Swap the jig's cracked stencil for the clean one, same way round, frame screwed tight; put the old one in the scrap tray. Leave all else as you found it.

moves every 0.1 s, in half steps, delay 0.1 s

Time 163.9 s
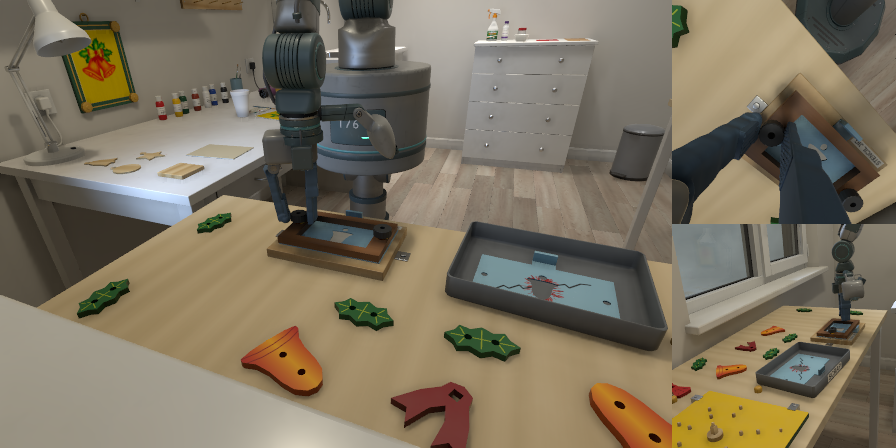C528 R486578399500600501600500497029e498430444

R494498487498616503500
R490498489498616503500
R488498493498616503500
R487498495499616502500
R485498498499616502500
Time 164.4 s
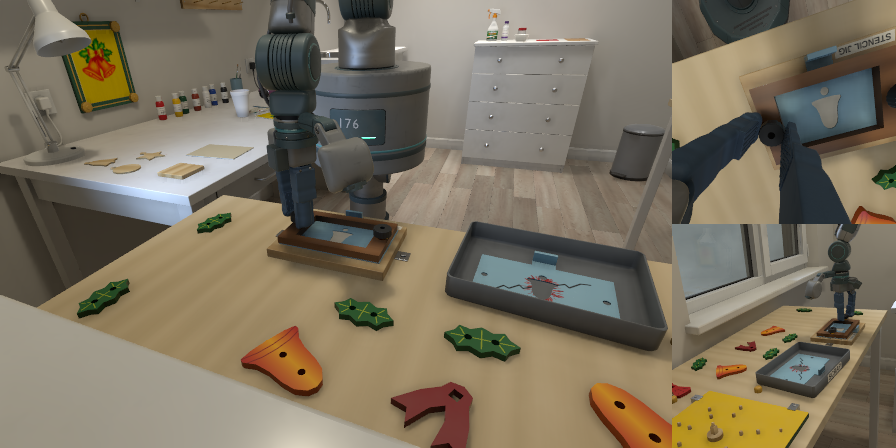C528 R484578395501600501547500412029e497432444

R486498501499616502500
R485498505501614503500
R486498508501614503500
R487498511501616503500
R490498513501612503500
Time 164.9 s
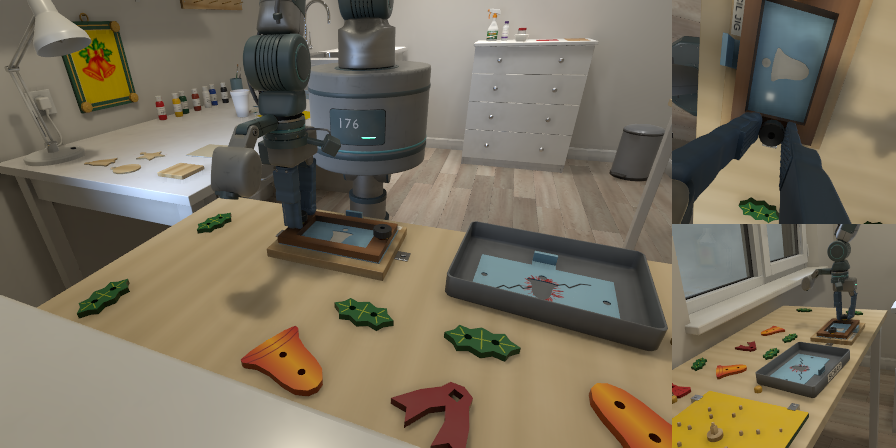C528 R480578395501600500447501415029e494432444

R493498512501592503500
R497498510501568503500
R499498506501536503500
R500496504502512501500
hold
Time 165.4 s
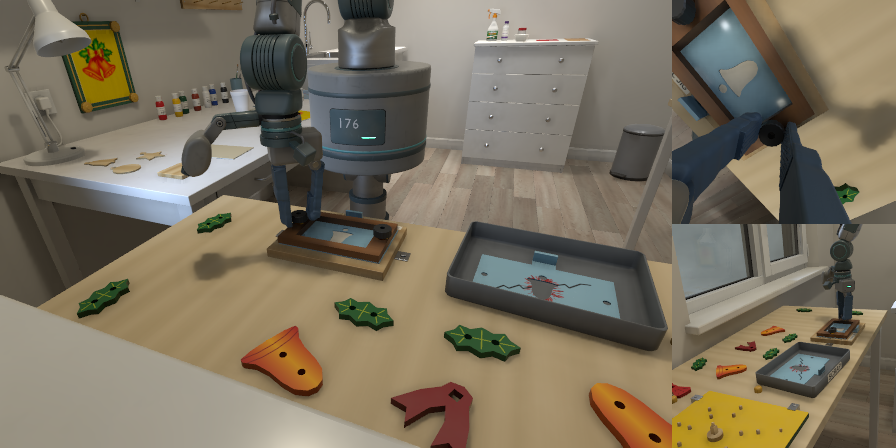C528 R479578397500600499404500471029e493431445

R501496503500500500500
R501496503500500500510
R501496503500500500509
hold
hold
R502498501500496500500
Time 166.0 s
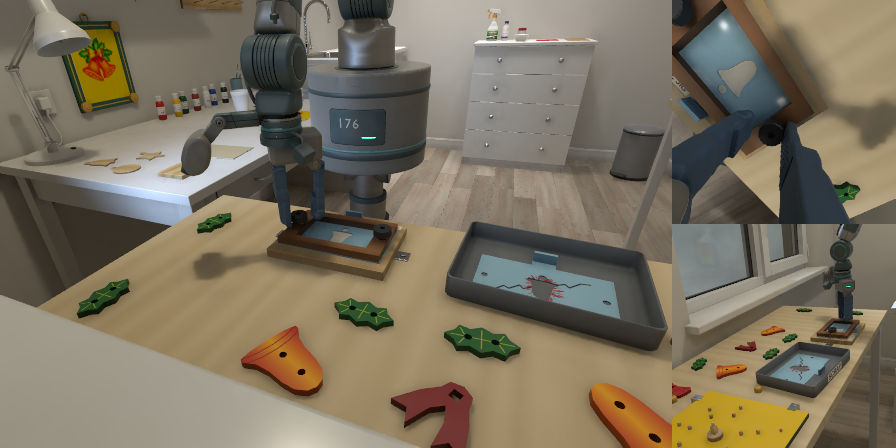C528 R479578398500600500404500473038e493431445

R499498497500476500500
R500498493500452500500
R503498490500422500500
R509498489500398500500
R513498489498386499500
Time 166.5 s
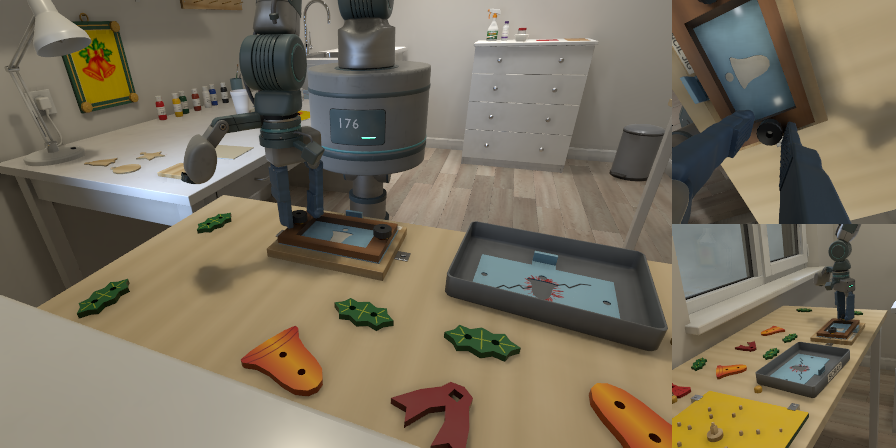C528 R479578396500600500418500443038e494432444

R516496493499382497500
R516496496501382498500
R517498498500384500500
R519498504498384499500
R518498508499384497500
